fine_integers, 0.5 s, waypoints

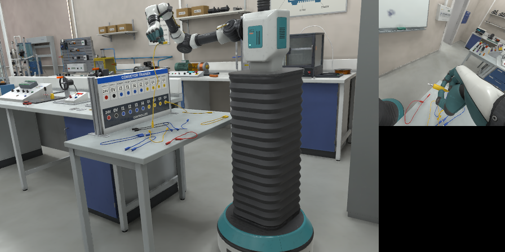R 403 -340 1267, -14 32 -94, 86 51 5, 0, tips 18 36 106, 19 56 108, 7 45 63, -10 43 56, -22 42 51. Base. Camera 1481 953 1256, -67 -70 -25, -71 70 -6
40294,-33971,126672,-13861,-24787,-3169,2,1826,3573,10627,1857,5643,10765,667,4508,6257,-1024,4303,5600,-2203,4192,5105,0,0,0

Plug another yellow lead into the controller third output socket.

40301,-33964,126680,-13862,-24790,-3169,0,1916,4775,9938,2158,4451,10067,669,4511,6249,-1077,4256,5551,-2163,4186,5105,5,1,0
